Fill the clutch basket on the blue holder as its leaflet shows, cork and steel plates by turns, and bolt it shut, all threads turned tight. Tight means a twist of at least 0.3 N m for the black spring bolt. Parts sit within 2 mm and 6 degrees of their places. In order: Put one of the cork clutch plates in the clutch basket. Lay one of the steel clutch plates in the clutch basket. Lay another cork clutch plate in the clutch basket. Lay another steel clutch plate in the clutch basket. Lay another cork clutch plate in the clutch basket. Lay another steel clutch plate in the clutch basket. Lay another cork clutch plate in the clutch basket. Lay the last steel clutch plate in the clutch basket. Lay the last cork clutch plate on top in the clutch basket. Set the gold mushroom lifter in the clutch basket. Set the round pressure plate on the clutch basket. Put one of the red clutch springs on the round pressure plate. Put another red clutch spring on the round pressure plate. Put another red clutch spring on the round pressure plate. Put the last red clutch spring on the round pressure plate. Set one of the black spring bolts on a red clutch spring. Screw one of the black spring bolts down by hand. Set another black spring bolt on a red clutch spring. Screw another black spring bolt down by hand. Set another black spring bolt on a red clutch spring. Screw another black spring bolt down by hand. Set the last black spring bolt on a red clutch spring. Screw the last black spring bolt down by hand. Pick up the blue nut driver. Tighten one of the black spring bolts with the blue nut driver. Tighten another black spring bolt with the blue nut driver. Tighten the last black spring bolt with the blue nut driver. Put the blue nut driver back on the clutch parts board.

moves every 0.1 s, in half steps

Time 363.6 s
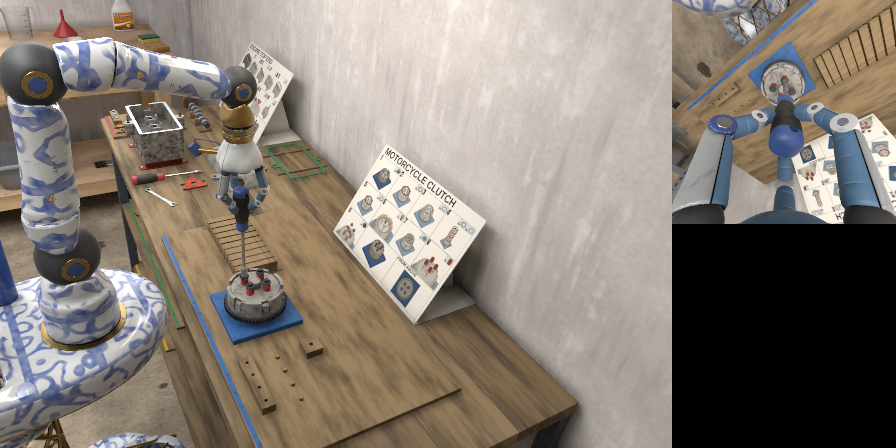C534 R460654491500600500566500575025t500480646i521508646m484512646e391577451

Ri478494490m515487491
R500500500500506500500
hold
Ri477495490m514486491
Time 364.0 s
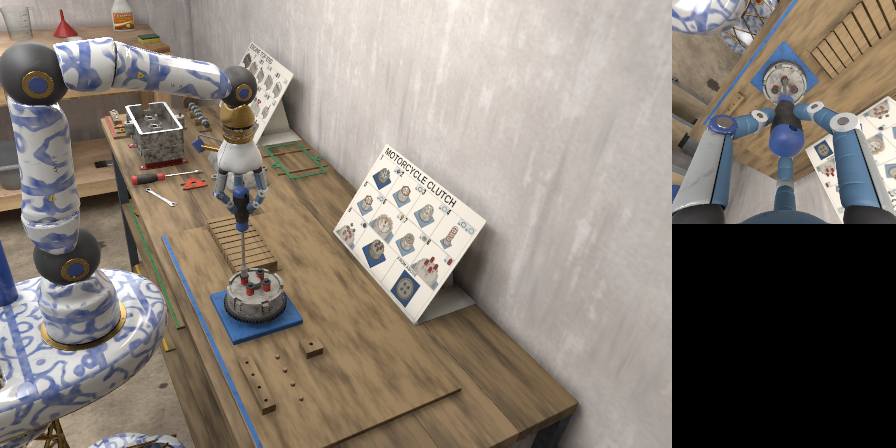C534 R460654491500600500574500567025t500480646i521508646m485512646e391577451

R500500500500508500500
R500500500500546500500
R500500500500582500500i477496490m514486491
R500500500500564500500
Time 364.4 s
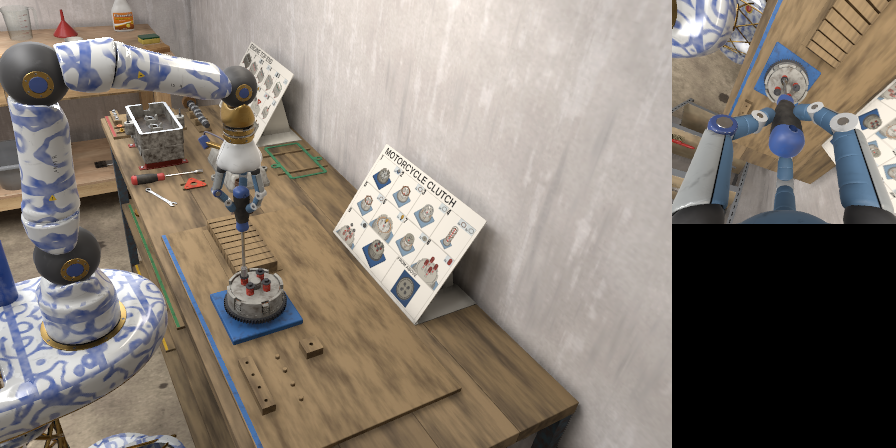C534 R460654491500600500591500542025t500480646i521509646m484512646e391577451

R500500500500526500500
R500500500500506500500i476497490m514485491
hold
R500500500500508500500
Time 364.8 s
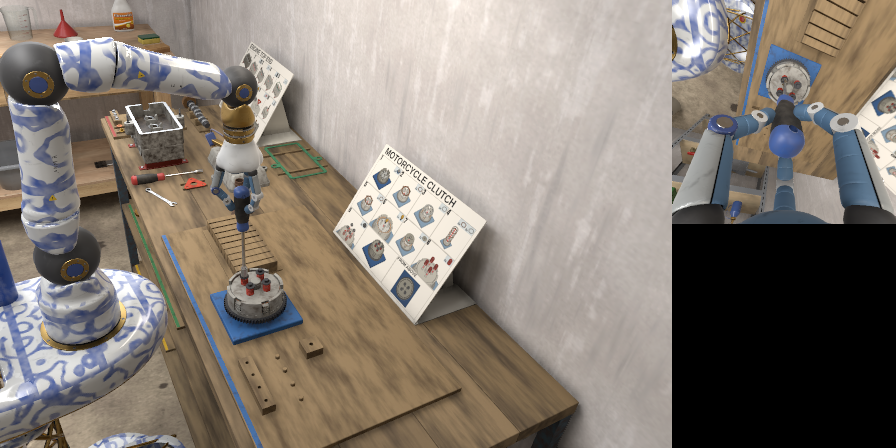C534 R460654491500600500595500532025t500481646i521509646m484511646e391577451

R500500500500548500500
R500500500500582500500t501514494i476497489m514484490
R500500500500564500500
R500500500500528500500
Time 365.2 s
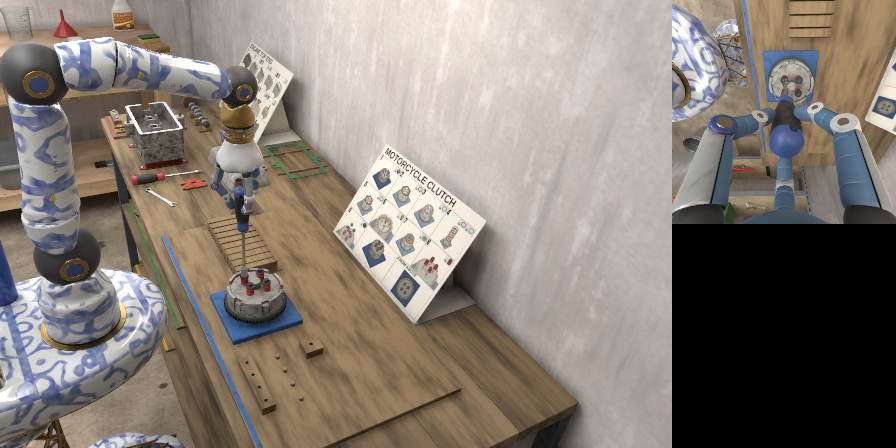C534 R460654491500600500600500493025t500481646i521509646m484511646e391577452

Rt501514494i475498489
hold
R500500498500508500500
R500500498500544498500
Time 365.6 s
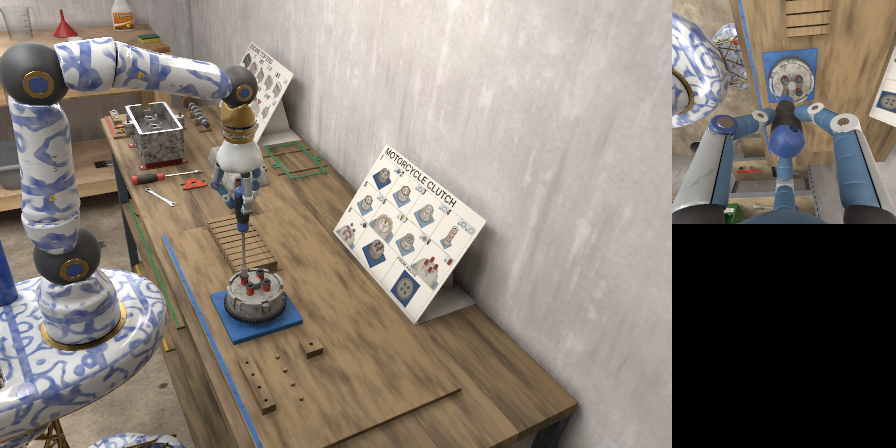C534 R460654491500600500599500489025t500481646i521510646m484512646e391577452

R500500500500576498500
R500500500500560500500t501513494i474499489m513483490
hold
R500500500500506500500
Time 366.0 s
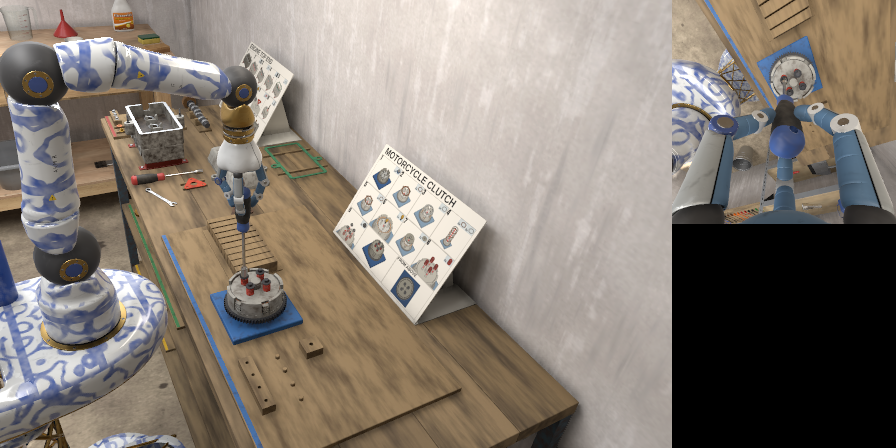C534 R460654491500600500589500454025t500481646i520510646m483511646e391577451

hold
hold
R500500498500522500500t501513494m513482490
R500500498500538500500t501513494
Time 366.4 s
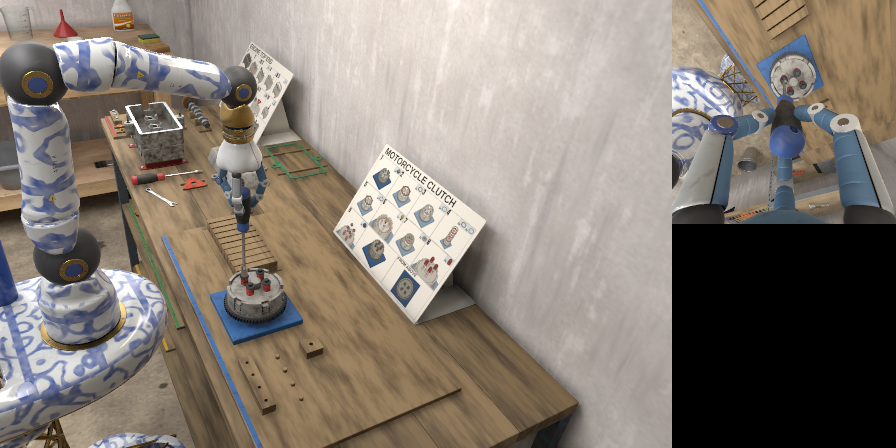C534 R460654491500600500584500446025t500481646i520510646m483511646e390577451

R500500500500530500500t501513494
Rt501513494m514484490
Rt501513494
Rt501513494
R500500500500506500500t501513494
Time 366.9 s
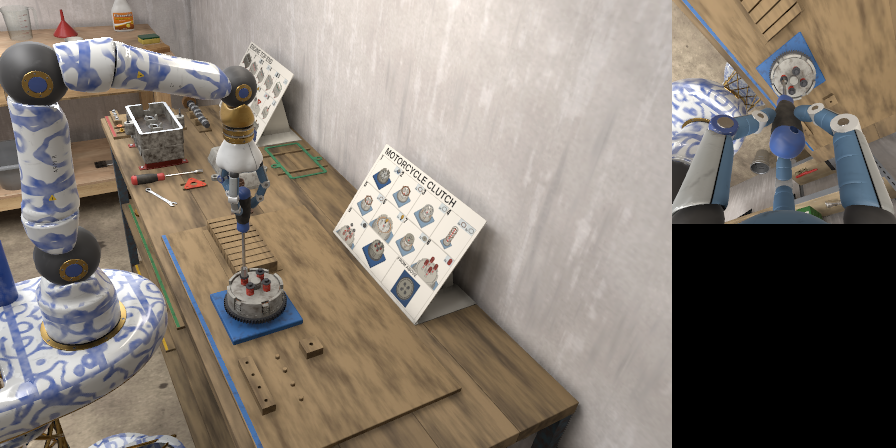C534 R460654491500600500580500440025t500481646i520510646m483510646e390577451

R500500500500520500500t502513494
R500500498500532500500t502513494i474499488
R500500498500526500500t502513494
Rt502513494m514485490
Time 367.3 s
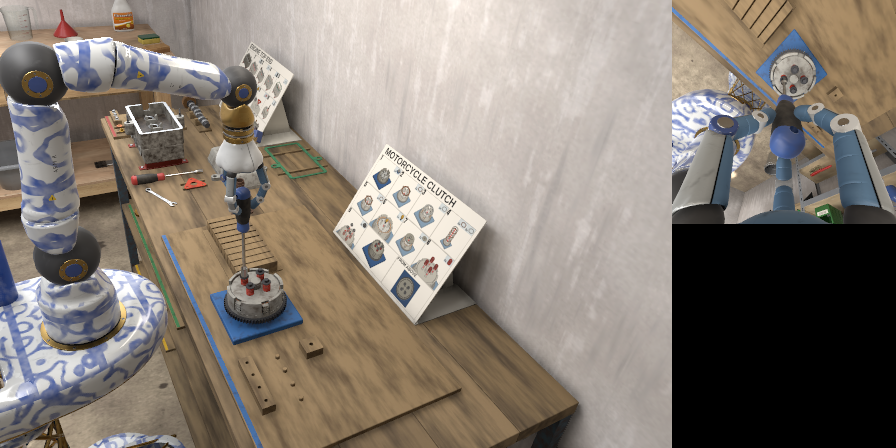C534 R460654491500600500570500429025t500481646i520510646m483510646e390577451

Rt502513494
Rt502513494
R500498500500506500500t502513494
R500498500500520500500t502513494
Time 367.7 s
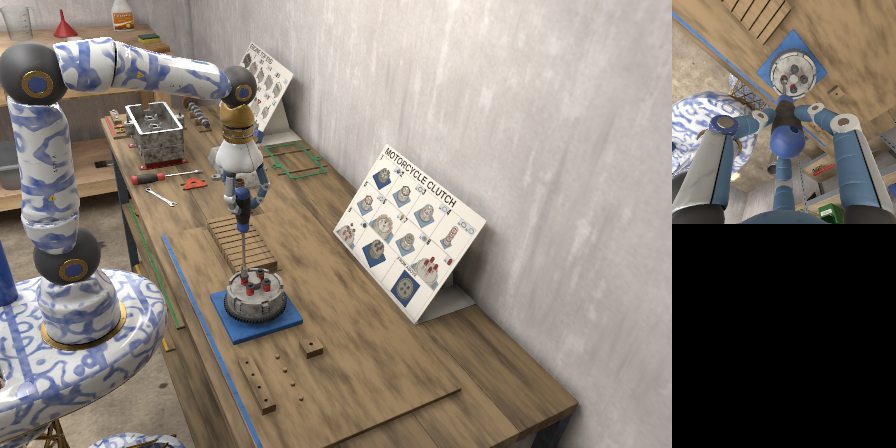C534 R460654491500600500568500427025t500481646i521510646m483510646e390577451

R500500500500534500500t502512494
R500500498500528500500t502512494m515485490
Rt502512494
Rt502512494
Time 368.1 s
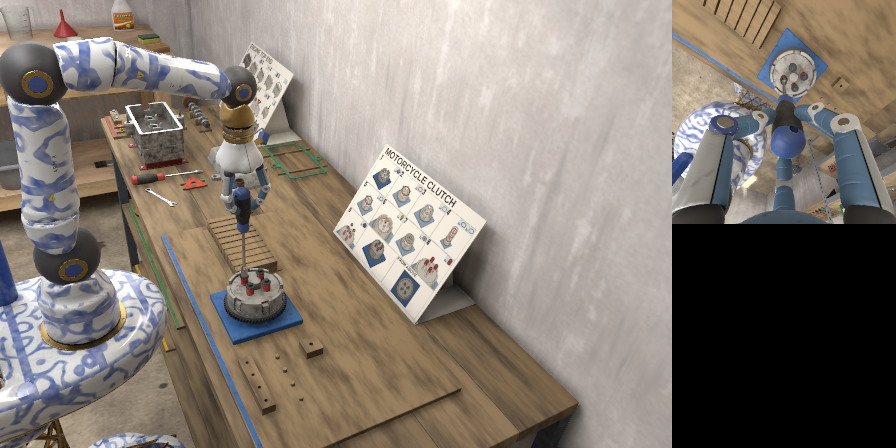C534 R460654491500600500557500418025t500482646i521510646m483511646e390577451

Rt502512494m514484490
R500498500500504500500t502512495
R500498500500518500500t502512495
R500500500500530500500t502512495
R500500498500524500500t502512494
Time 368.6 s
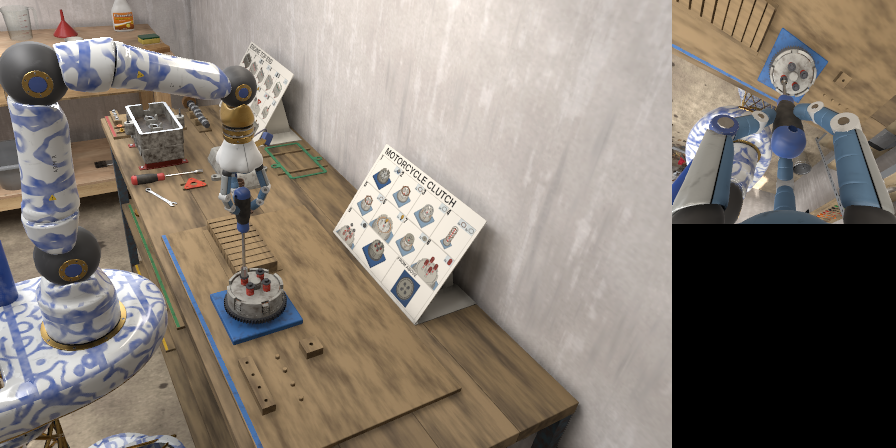C534 R460654491500600500547500412025t500482646i522508646m484512646e390577452

R500500498500512500500t502512494
Rt502512494m512482490
Rt502511495m512481490
R500498498500506500500t502511495
R500498498500520500500t502511495
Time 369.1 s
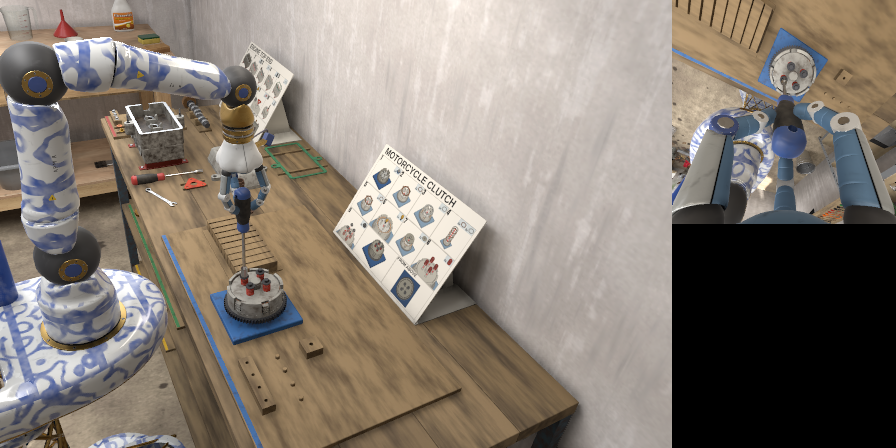C534 R460654491500600500545500411025t500482646i522508646m484512646e390577451

R502500500500532500500t502512495
R502500500500524500500t502511495
R500500498500512500500t502511495m511481491
Rt502510495m513487491
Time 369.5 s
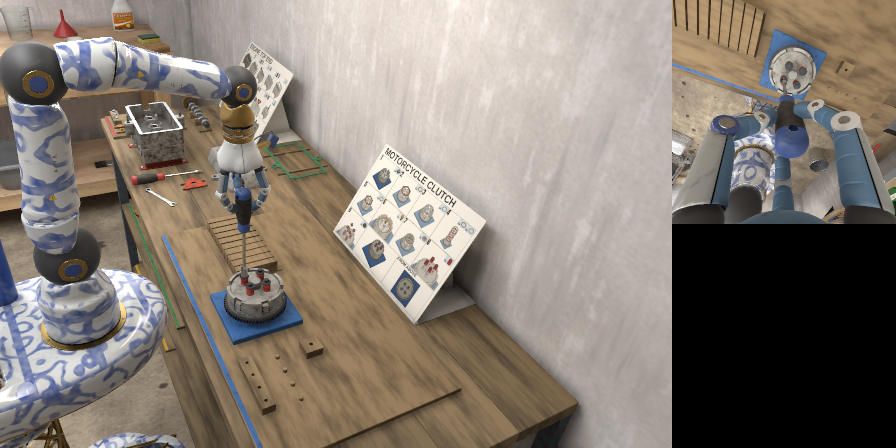C534 R460654491500600500533500406024t500483645i524507646m483507645e390577452

R500498498t502510495
Rt500495500i495504500m497502500
Rt500493500i497503501m496502500
Rt500494499i497502500m496502499
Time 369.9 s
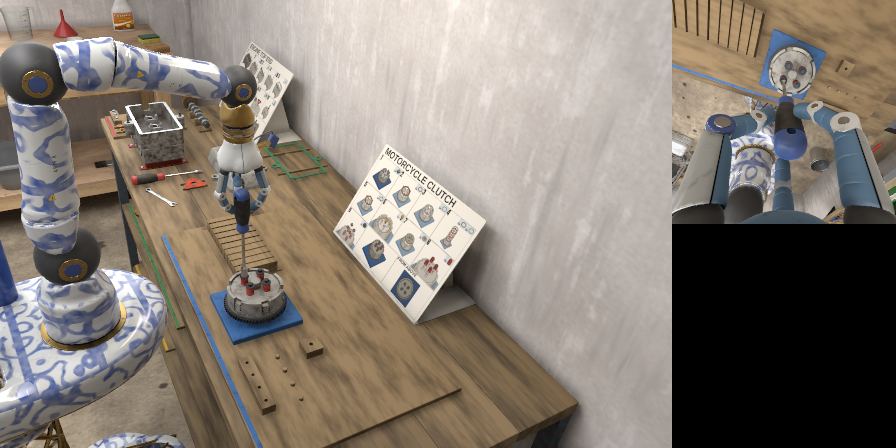C534 R460654491500600500532500405029t500480645i523508647m479510646e390577452

Rt500496500m497502499
Rt500501500m499500498
R500500500i499502500m502498499
Rt500503500i499502500m506495498
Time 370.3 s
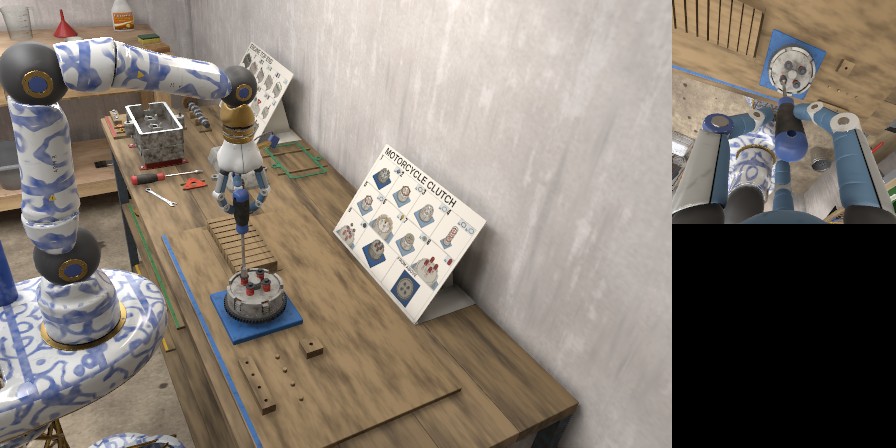C534 R460654491500600500531500405031t500478645i522509647m477511645e390577452

Rm504496500
Ri498502500m504497501
Rm504498501
Rm505498501
Rm506497499
Rm507497498
R500502502
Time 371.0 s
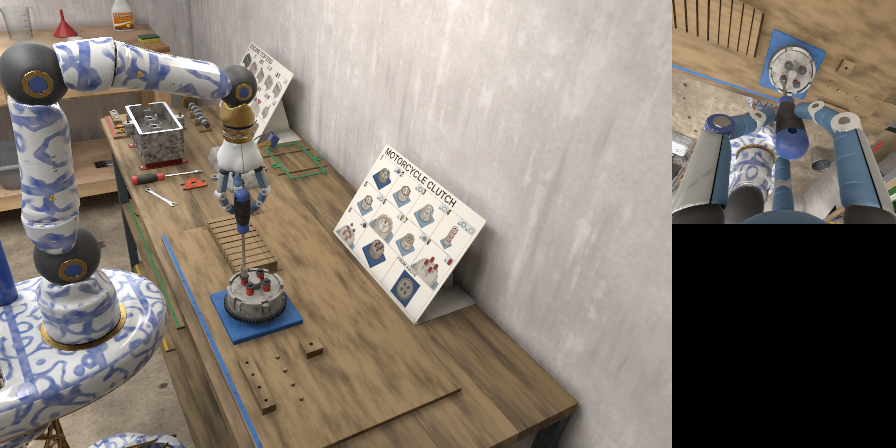C534 R460654491500600500531500405029t500480645i523509647m480509647e390577452

R496502515492500498500
R491502527487500495500
R492502523489500495500
hold
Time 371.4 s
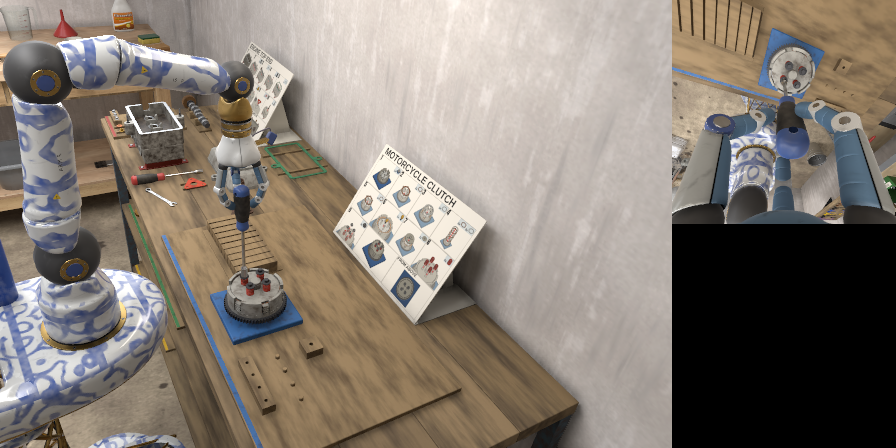C534 R459654495502600493532492405029t500480645i524509647m481509647e392577453

R500500500
hold
Ri498506499m496502500
Ri499508499m495503500
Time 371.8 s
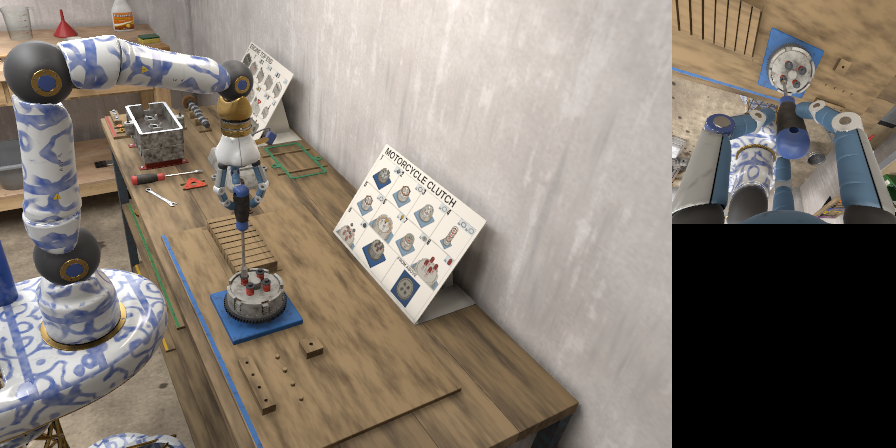C534 R459654495503600493532492405031t500480645i524511647m479511647e392577453

Ri500509499m496502499
Ri499508499m496501499
Ri500501500m499500500
Rt500499501i500497500m500501500
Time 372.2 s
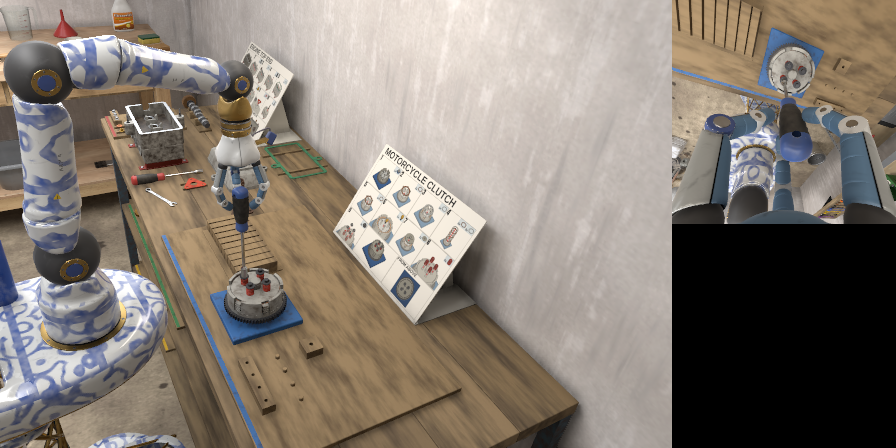C534 R459654495503600493531492405036t500480645i523519646m475512646e392577453

Rt500498501i500495500m502501500
Rt500498501i500496500
hold
Rm501500500
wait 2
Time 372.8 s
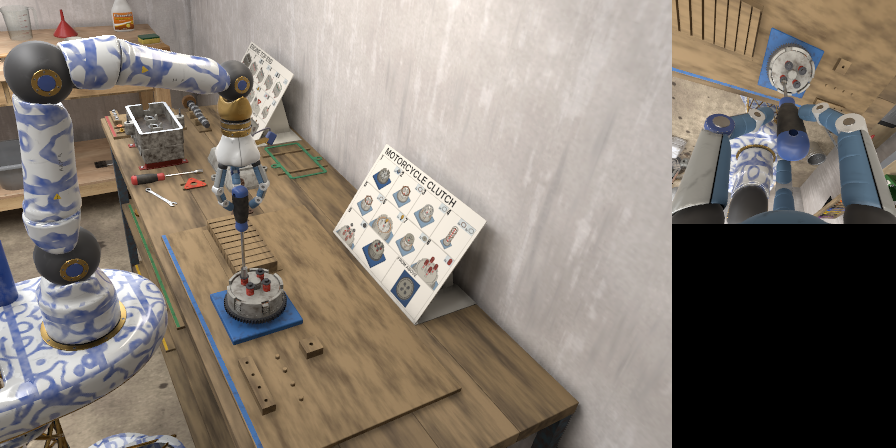C534 R459654495503600493531492405035t500478646i524514646m477513646e392577453

R504500493504500501500
R505498487508500502500
R503498488
hold
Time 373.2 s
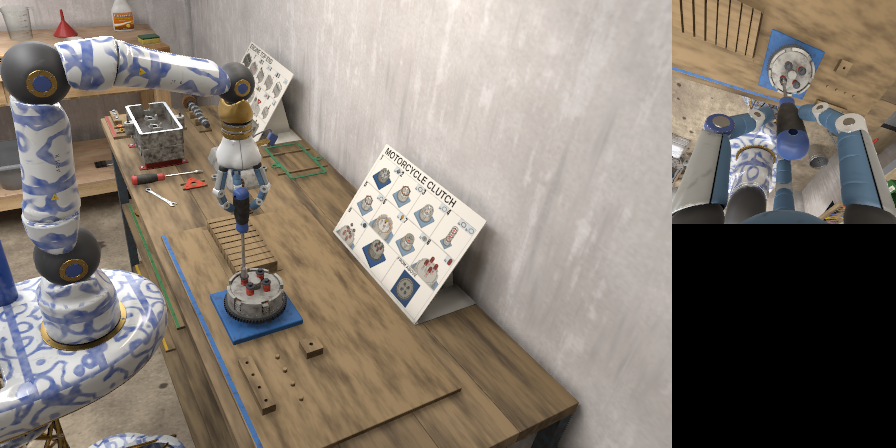C534 R459654493502600496531496405035t500478646i524514646m477513646e391577452

hold
hold
R504500493503500503500
R506500485507500504500
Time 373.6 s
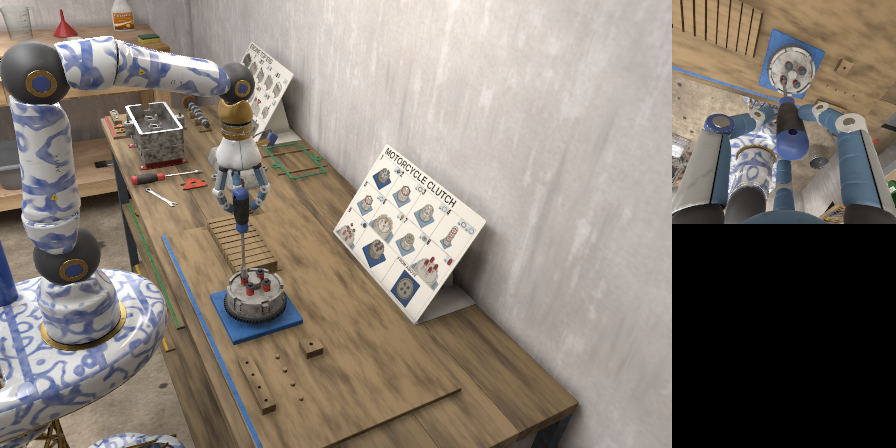C534 R460654493501600497531497405035t500478646i524514646m477513646e391577452

R505500487508500502500
hold
hold
hold
